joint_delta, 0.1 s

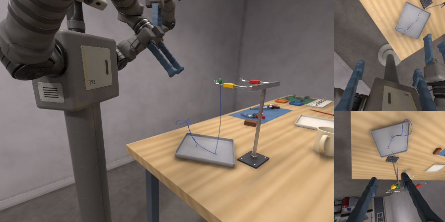R joints 125 22 -91 131 -132 111 -101, 429 -25 316, 64 0 -77, 9 99 7, 60. L joints 131 37 -78 111 -97 139 -138, 315 128 443, 0 0 -100, 17 -99 0, 124. Camera 571 -649 348, -25 93 -27, 96 27 0

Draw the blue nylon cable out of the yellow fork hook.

R490429410521333523632492
